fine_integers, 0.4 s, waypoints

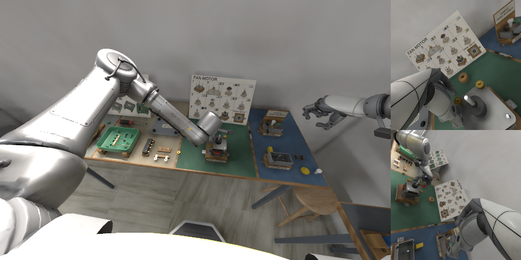R 538 -389 328, 27 -8 -96, 71 69 14, 12, tips 16 30 123, 18 71 124, 6 47 80, -11 43 71. L 591 -22 121, 0 0 -100, -100 4 0, 13, tips 16 -30 123, 18 -71 124, 7 -47 80, -11 -43 71. Base. Head 7 49. Camera 133 8 682, 65 9 -75, 13 -99 0
53827,-38923,32837,11462,26243,541,1245,1629,3019,12257,1792,7109,12362,632,4659,7958,-1057,4348,7140,59130,-2208,12128,-21762,22633,4,1252,1629,-3017,12250,1797,-7121,12376,692,-4657,8018,-1054,-4337,7089,0,0,0,1290,8498

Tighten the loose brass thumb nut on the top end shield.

53810,-38964,32820,11466,26242,555,1243,1662,3024,12263,1843,7115,12345,620,4668,7977,-1055,4348,7149,59040,-2356,12234,-21736,22641,17,1267,1658,-2995,12252,1793,-7124,12372,688,-4660,8029,-1057,-4332,7045,-5,-6,-1,1286,8498
